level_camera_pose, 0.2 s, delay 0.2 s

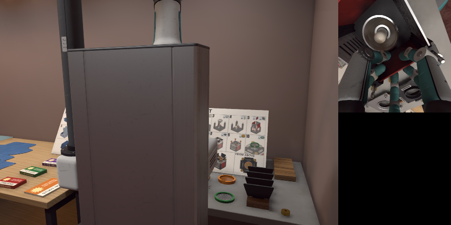R 1 352 1019, -1 100 -3, -93 0 37, 34, tips 0 -26 146, 25 -7 147, 15 20 146, -15 20 147, -25 -10 146. Base. Camera 1262, 0 17 99, 100 1 0
R500588505499600497407500537034t500500500i500500500m500500500r500500500l500500500 B500500500

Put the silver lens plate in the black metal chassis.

R500577505499600497407500536034t500501500i499500500m500501500r500500499l502502500
